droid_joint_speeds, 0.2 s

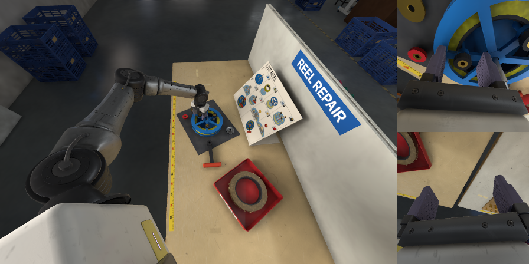R joints 104 72 -94 125 99 -95 53, 400 -340 361, 0 0 -100, 0 -100 0, 94. L joints 68 60 -95 81 83 -65 -140, 520 453 66, 0 0 -100, 28 -96 0, 54. Torso joints 408. Head 52 60. Camera 200 53 740, 30 39 -87, 79 -61 0

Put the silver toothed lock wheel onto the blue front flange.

[0.00, 0.00, 0.00, 0.00, 0.00, 0.00, 0.00, 0.00, 0.12, 0.10, 0.05, 0.16, 0.01, -0.17, 0.00, 0.43, 0.000, 0.00, 0.00]
